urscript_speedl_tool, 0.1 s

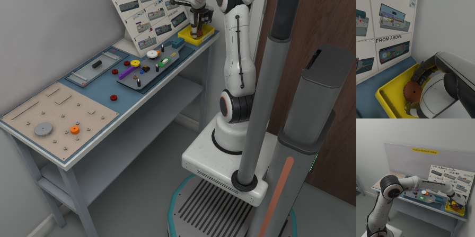R 90 852 1491, 0 100 1, 23 -1 97, 54, tips 20 28 176, 33 102 178, 8 104 178, -14 61 79, -31 59 72. Base. Camera 872, 0 70 71, 100 0 0

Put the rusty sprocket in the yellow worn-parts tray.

speedl(in_tool([0.000, 0.000, 0.000, 0.00, 0.00, 0.00]), a=5)
rq_move(180)
set_thumb([-0.010, -0.115, 0.020])
set_index([0.005, 0.055, 0.010])
set_middle([0.000, 0.065, 0.015])
set_ring([0.000, 0.000, 0.000])
set_little([0.000, 0.000, 0.000])
set_base([0.000, 0.000, 0.00])
